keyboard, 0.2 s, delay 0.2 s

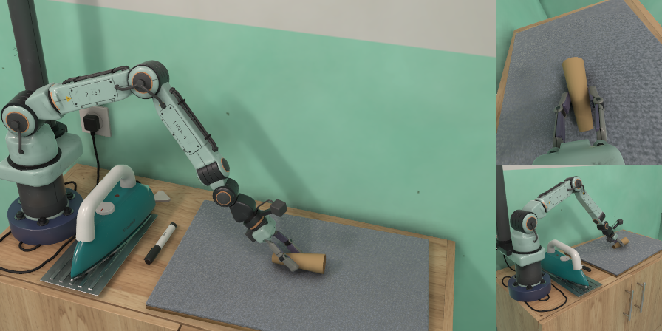R 111 819 919, 71 68 -20, -28 0 -96, 31. Camera 864, 1 54 84, 100 -2 0

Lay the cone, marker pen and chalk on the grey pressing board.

> f1 z23
